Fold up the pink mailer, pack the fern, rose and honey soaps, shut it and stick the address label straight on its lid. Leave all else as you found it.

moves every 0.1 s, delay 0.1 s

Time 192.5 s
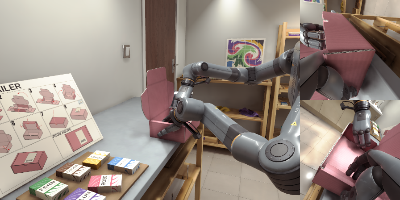C514 R541581513501600504447504415034t517524623i526573624m506576624r485574621e635542557 L511588469431567527462499407004t514468624i524448621m506446622r487446620e569559354

R489510504510495505500t500503499i500498500m500497500
R487511506512493506500
R487510505512493507500i500497500r500499500
R488509504511494507500t500503500i500496500m500498500
R493506503507496504500t500504500r500499500
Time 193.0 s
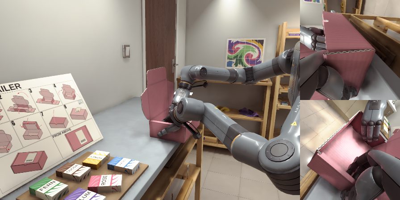C514 R535586516490597524455517412031t517525622i526572624m506573624r485573621e631542555 L511588469431567527462499407004t514468624i524448621m506446622r487446620e569559354

R497503502t500506499i500496499m500498500r500499500
Rt500507499i500495499m500498500r500499500
Rt500503500i500497500
R498501500t500501500i500499500
Rt500499500m500501500 Lt509476492i499511495m500503499r500505498
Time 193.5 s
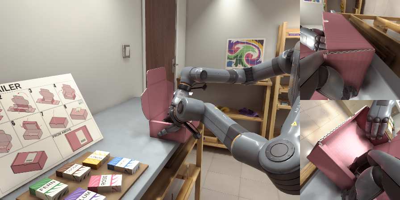C514 R533587517487595527457519412027t517527623i526570624m506570624r485572621e630542555 L511588469431567527463498407004t514468624i524448621m506446622r487446620e570559354

hold
R499501501t500506499i500497500m500499500r500499500
R499501502t500512497i500494499m500497499r500498500
R499502503500499500500t500512497i500493499m500497500
R499502503t500512497i499492499m500497500r500498500
R500501503500500500500r500498500
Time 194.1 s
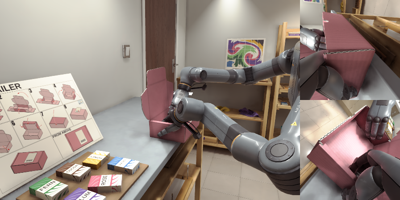C514 R533587518487595527458519411023t517529622i526570624m506568623r485570621e631542555 L511588469431567527462499407004t514468624i524448621m506446622r487447620e570559354

Ri499491498m500497499
R500502503i499490498m500496499r500498500
R500502504
R501502505
Ri499490498m500496499r500498500
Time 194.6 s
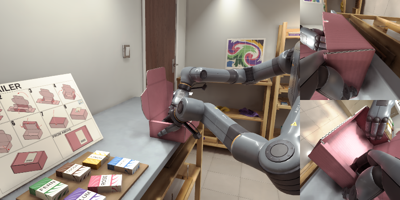C514 R534587518486595526458518411020t517532622i526569624m506568624r486567621e632542556 L511588469431567527462499407004t514468624i524448621m506446622r487447620e570559354

R500502504
R500502504501500501500
R501501504501500507500r500498500
R501501504501499513500i499489498m500495499
R501500504501499516500t501507499
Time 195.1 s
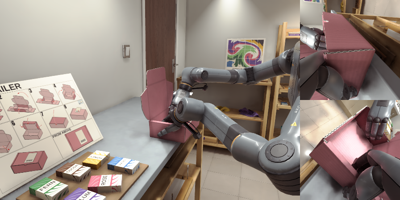C514 R534587519476593527457514411017t516534621i525568625m506567624r486565621e637544557 L511588469431567527463499407004t514468624i524448621m506446622r487447620e570559354

R500500504502499517500r500498499
R500501503502499517500t502507499i499490497m500495499
R500501503501499517500t502507498i499489497
R499501503502498517500t501508498m500495499
R499501503503498517500m500495498
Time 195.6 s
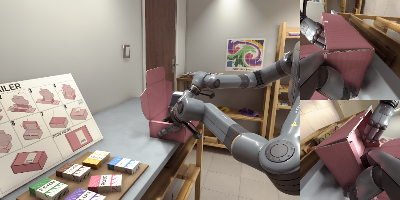C514 R533586519448581528456503410013t517535622i525565624m506564624r486563620e650549558 L511588469431567527463498407004t514468624i524448621m506447622r487447620e570559354

R499502502504499516500t501508498
R499503502505500513500m500495498
R499504502504500508500t502508498i499490498
R498505502
R498504502
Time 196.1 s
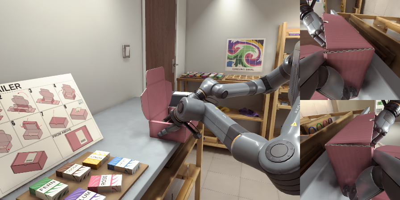C514 R533587520434568531457500410012t518535622i525564624m506563624r486563620e657554556 L511588469431567526463498407004t514468624i524448621m506447622r487447620e570559354

Rt500510497
hold
Li499512494m500502498
Rt500513496i499490497m500496499
R498501503t501521492i499485494m500493497r500499500
R498498503
Rt502522491i499483494m500492497r500499500
Rr500498500
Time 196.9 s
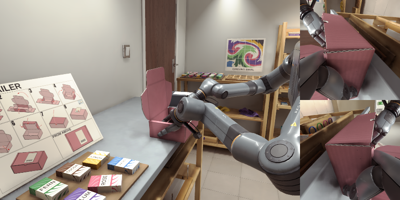C514 R533586520435569532457500410008t517537622i525562624m506562623r486562620e657554556 L511588469431567526463498407004t514468624i524449621m506447621r487447620e570559354

R498499501
Rm500493497
hold
hold
Rt501521492r500498500
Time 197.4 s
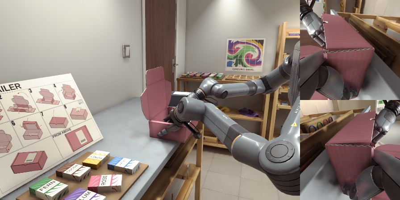C514 R533586520435569533456501410004t517538622i525558623m506559623r486560620e656554556 L511588469431567526463498407004t514468624i524449621m506447621r487448619e570559354

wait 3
R499503500t501518493i499490497m500494498r500498499
R499506500t500515494i500491497m500495498
Rt500514495i500492498
Rt500513495i500493497m500496498r500499500
Rt500512496i500494498m500496499
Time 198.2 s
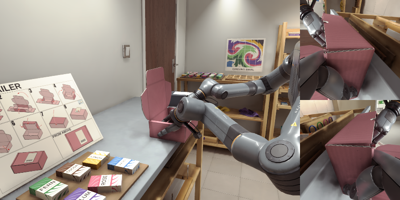C514 R533587520435569532456500410004t517537623i525558624m506559623r486560620e656554556 L511588469431567526463498407004t514468624i524449621m506447621r487448619e570560354

Rt500511496
R499504502t500510497i500495498m500497499 L500509500t507477492i499509495m500500501
R499503506500500501500t500509497 L498507506t507479494i499507497m500499501
R497502513500501500500 L495504514t506481494i499506497r500503499
R495502524500503500500i500496499 L490504527501503500500t506482494m500499500
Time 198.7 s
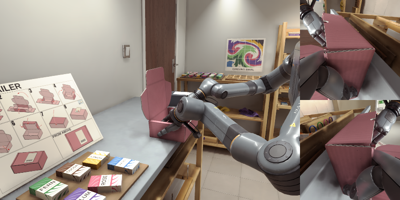C514 R533587522436569533455501411005t517537623i525558624m506559623r486560620e656553556 L510588471431567526463498407005t514468624i524448621m506446622r487447620e568560357

R495502532500505500500t499508497 L486504537501506500500t506484495i499506497m500499500r500503499
R495502534500506501500 L486504541500507500500t505485496i500505498m500498501
R495502534500506501500t500509498i500495499 L486504540500507499500
R495502533500506501500 L486504540501508499500t505485496i500504499
R494502533500506501500 L485504540501508500500
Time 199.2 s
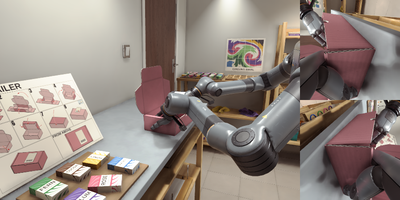C514 R530587540440569540445500416005t516537623i525558624m506559623r486560620e658550558 L502588492434567534453498412006t514469624i524448622m506444623r487447620e556558375

R493502533501506500500 L485504539501507500500t505485496r500502499
R494502533501506500500 L485504539501507499500
R495502530500506501500 L487505536500507499500t504486496
R495502526500505501500 L489505530500506500500
R497502516 L494504518
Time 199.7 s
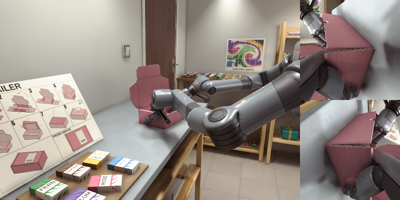C514 R528587558445569546436500423005t516537623i525558624m506559624r486560621e657547559 L495588513438567541443498418006t515469624i524448622m506444623r487447620e548552394

Li500504498
L501505500501501499500
L501505500
hold
hold
R499505500
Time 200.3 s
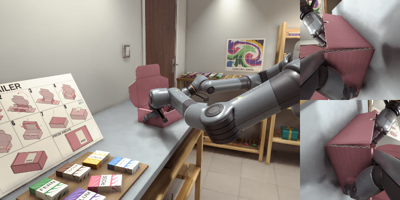C514 R528587558445569546436500423005t516537623i525558624m506559624r486560621e657547560 L494588513438567541443498418006t514469624i524448622m506444623r487447620e547552396

R498508501500500500500
R498511501
R498513501
R498513502500500499500
Rt502508497m500498500
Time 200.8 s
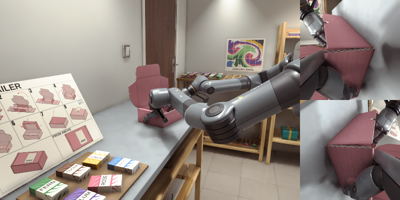C514 R528587558445569546436500423005t515537623i524558624m506559623r486560620e656547559 L495588513438567541443498418006t514469624i524448622m506444623r487447620e547552396

R498512502t501503499i500499500m500499500r500499500
Rt501500500i500501500m500501500r500501500
Rt501499500i500502500m500502500r500502500
Rt501499500i500503500m500503500r500503500
Rt500498500i500504500m500503500r500503500
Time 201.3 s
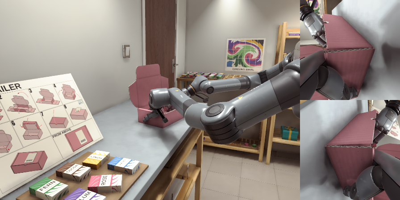C514 R527587558445570546436500423008t515534623i524558624m506560623r486561620e656547559 L495588513438567541443498418006t514469624i524448622m506444623r487447620e547552396

Rt500497500i501506501m500503500r500503500
Rm500501500r500501500
Rt500499500i501506501m500499500 Lt503486496
Ri501506501
Ri501507502
R497513503503500503500
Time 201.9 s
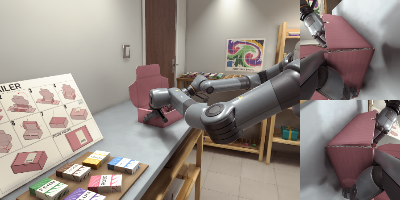C514 R527587558445570546436500423013t515532623i525561623m506562623r486563620e655547560 L495588513438567541443498418006t514469624i524448622m506444623r487447620e547552396

R496514504504500505500
R497515504
R498515504503500502500
hold
R499515504502500501500
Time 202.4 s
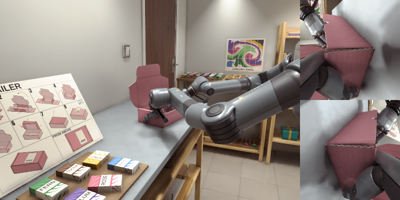C514 R527587558443567547436500423015t515532623i525565625m506562623r486563620e656549559 L495588513438567541443498418006t514469624i524448622m506444623r487447620e547552396

Ri500502500
R499513503i500501500
R500504502 L499507501
R502492501501500501500t500497500i500502500m500502500r500502500 L499510501
R505472499498498498500t501491500i501507500m500509501r499508500 L498512501
R511456495494496493500t501488500i501509500m500513501r499510500 L499514501t504486497
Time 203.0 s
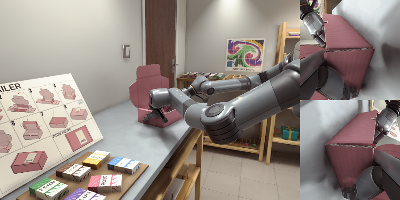C514 R528584558444568547436500423018t515530623i525567625m506563623r486565620e657544561 L494588513438567541443498418006t514469624i524448622m506444623r487447620e547552396

R518454491491497490500t501490500r499509500 L499514501
R523462491490500490500 Lt503490498i500503499r500501499
R530474503488503490500 Lt501496499i500501500r500501500
R536485516486505490500 Lt500500499i500499500r500499500
R539490522485507490500 Lt500501500i500498500m500498500r500498500
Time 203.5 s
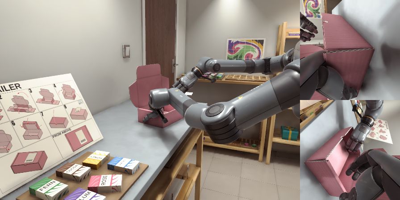C514 R542564556456584533436497423039t516519623i526575625m506575624r485575620e667526566 L495589514439567541443498418008t513470624i524448622m506444623r487447620e547552397

R539490522484507490500 L498513500501500501500t501501500m500497500r500497500
R539490521484507490500 L496513500503500503500t501501500i500497500m500497500r500497500
R538491521485507490500 L496514501504500505500t501501499m500497500r500497500
R538491521485507490500 L496515500i500499500
R538491522485507490500
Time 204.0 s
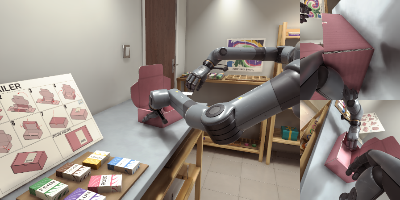C514 R566559566475596512426488434040t516519623i526575625m506575624r485575620e682511564 L494589515437565543443499418014t514473624i524444622m506440623r487443619e548553397

R539492522485507489500 L497516499502501502500t500501500
R536492521486507490500
R521495512491504494500
R506499504 L498514498
L499505497
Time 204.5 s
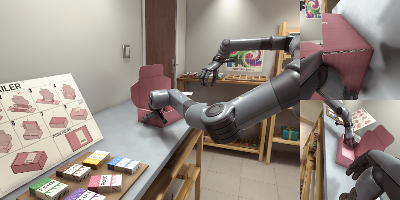C514 R583555574488599492418485445040t516519624i526575625m506575624r485575620e687500560 L494589515438565543443499418015t514474623i524445622m506439623r486443619e548552397

L500493496502500502500t501503500i500495501m500496500r499494501
L501476494499502497500t502508500i501486502m500489501r499490501e496492494
L505460491496504491500t503513500i502480503m500486501r499486501
L513455487494503489500t502515500i502478502m500485501r499484501
L520459484494500490500t501515500i502480501m500484501r498480501
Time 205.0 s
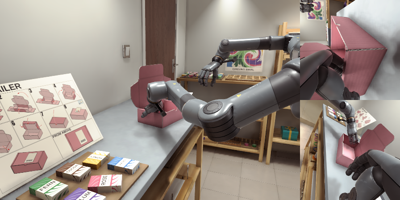C514 R583555574489599492418486445040t516519623i526575625m506575624r485575620e687500560 L496577511445573541440500420039t516484624i526428624m506427624r485430621e544545393

R500500500 L516472482497495490500t500516500i502481500m500482501r498477500
L509486479500489490500t500517500i502484500m500480500r498479500
L505493476501486490500t501514499i501485499m500482499r498482499
L504494475502486490500t501509498m500488499
L503494476502486490500t500504499m500494500
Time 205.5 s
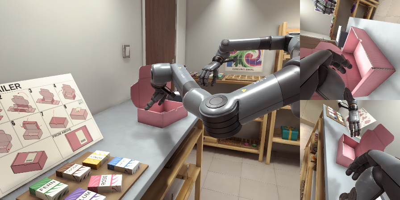C514 R583555574489599492418486445040t516519623i526575625m506575624r485575620e687500560 L502566499454583531455508411092t517508623i529399625m506399624r482398621e545544382

L504495477502485490500i500498500
L504495477502485491500t500501500
L503495476502486491500
L503495476502486491500
L503495476502485491500
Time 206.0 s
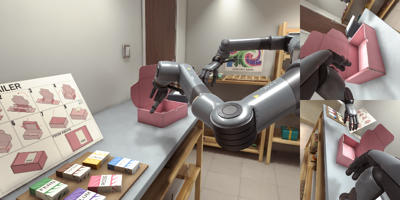C514 R583555574489599492418486445040t516519624i526575625m506575624r485575620e687500560 L504563486462589523483518403096t517511623i529396624m506395625r482396621e549546371

L503494476502485491500
L503494477501486491500
L503495477501486491500
L503495476502485490500
L503495476502486490500e509496483
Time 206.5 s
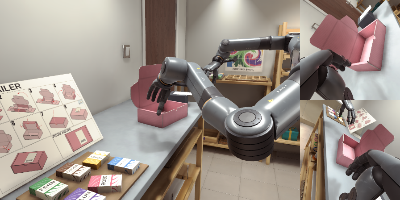C514 R583555574489599492418486445040t516519624i526575625m506575624r485575620e687500560 L506560472472595517515522403096t517511623i529396624m506395625r482396621e555546361

L503495476502486491500
L503495476502485491500
L503495476502485491500
L503495476502486491500
L503495477501487491500
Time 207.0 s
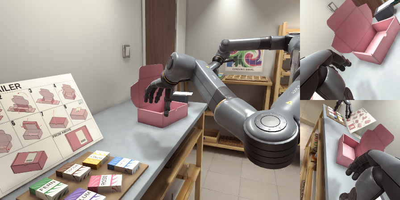C514 R583555574489599492418486445040t516519624i526575625m506575624r485575620e687500560 L508557459485598515545521413096t517511623i529396624m506395625r482396621e561545352

L501497486500492495500
hold
L500500500500500500500
hold
hold
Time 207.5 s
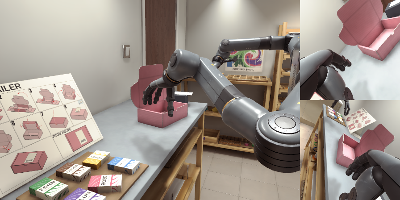C514 R583555574489599492418486445040t516519624i526575625m506575624r485575620e687500560 L509556454490598515554518418096t517511623i529396624m506395625r482396621e562544349

L500500500
hold
hold
R501499500 L501500500
hold
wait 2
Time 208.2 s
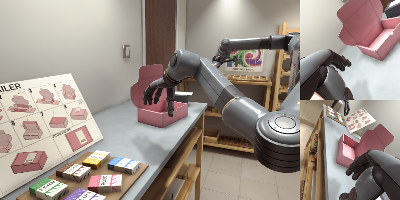C514 R583555574489599492418486445040t516519624i526575625m506575624r485575620e687499560 L509556454490598515554518418096t517511623i529396624m506395625r482396621e562544349

hold
B504500500
B514500500
B523500499
B523500497
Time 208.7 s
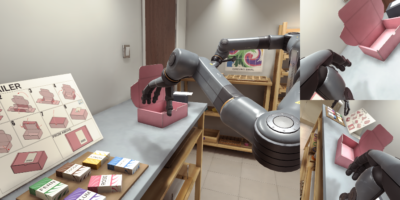C514 R578554575488599492418486444040t516519624i526575625m506575624r485575620e681499563 L505556455489598515555518418096t517511623i529396624m506395625r482396621e558544351

B513500496
hold
hold
hold
hold
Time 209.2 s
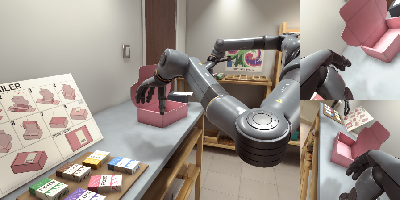C514 R577554578488599492417486445040t516519624i526575625m506575624r485575620e680499564 L503555458489598515554518418096t517511623i529396624m506395625r482396621e554544354

hold
L498501501
hold
R502499499
hold
